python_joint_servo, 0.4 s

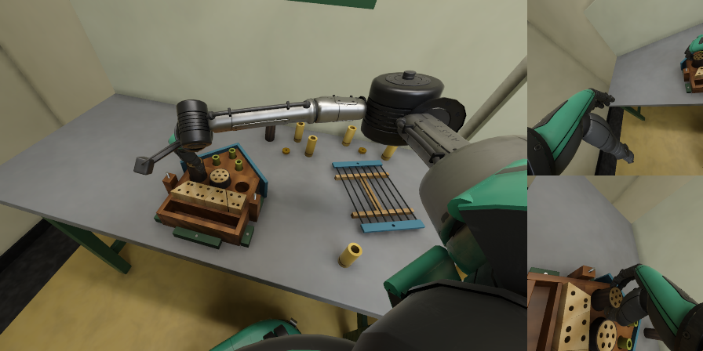R joints 87 38 -93 108 42 -72 57, 537 -77 108, 10 -20 -97, 95 30 3, 36, tips 15 22 124, 24 73 125, 6 73 126, -10 42 56, -22 42 51. L joints 108 85 -62 117 94 -91 24, 410 331 396, 0 0 -100, -99 16 0, 96, tips 15 12 123, 21 -106 124, 4 -106 125, -13 -107 122, -28 -104 102. Torso joints 271. Base. Head -28 43. Camera 114 -39 504, 58 -34 -74, -46 -88 4
right.servo_j([1.525, 0.668, -1.621, 1.877, 0.731, -1.252, 0.994])
right.gripper.move(0.036)
right.move_thumb(0.015, 0.022, 0.124)
right.move_index(0.024, 0.073, 0.125)
right.move_middle(0.006, 0.073, 0.126)
right.move_ring(-0.010, 0.042, 0.056)
right.move_little(-0.022, 0.042, 0.051)
left.servo_j([1.889, 1.477, -1.091, 2.039, 1.649, -1.591, 0.427])
left.gripper.move(0.096)
left.move_thumb(0.015, 0.012, 0.123)
left.move_index(0.021, -0.106, 0.124)
left.move_middle(0.004, -0.106, 0.125)
left.move_ring(-0.013, -0.107, 0.122)
left.move_little(-0.028, -0.104, 0.102)
torso.move(0.271)
base.move(0.000, 0.000, 0.000)
head.move(-0.486, 0.750)

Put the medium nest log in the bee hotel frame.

right.servo_j([1.492, 0.658, -1.665, 1.853, 0.674, -1.207, 1.032])
right.gripper.move(0.021)
right.move_thumb(0.016, 0.038, 0.121)
right.move_index(0.023, 0.064, 0.123)
right.move_middle(0.006, 0.064, 0.123)
right.move_ring(-0.011, 0.043, 0.056)
right.move_little(-0.021, 0.041, 0.051)
left.servo_j([1.890, 1.477, -1.090, 2.041, 1.649, -1.591, 0.428])
